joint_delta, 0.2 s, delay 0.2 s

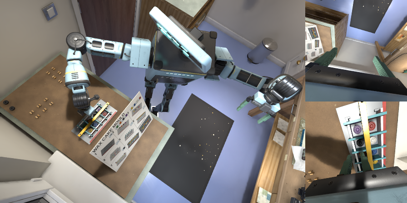R joints 61 99 -54 113 -89 75 -131, 339 -529 937, 0 0 -100, 54 84 0, 26. L joints 126 62 -54 108 -72 116 -156, 403 326 1279, 29 -17 -94, 51 86 0, 110. Torso joints 454. Base. Camera 680 -297 1974, -40 16 -90, -1 98 18

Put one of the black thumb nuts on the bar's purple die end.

R500500500499501499499500 L500499500500500500501500 B464443500
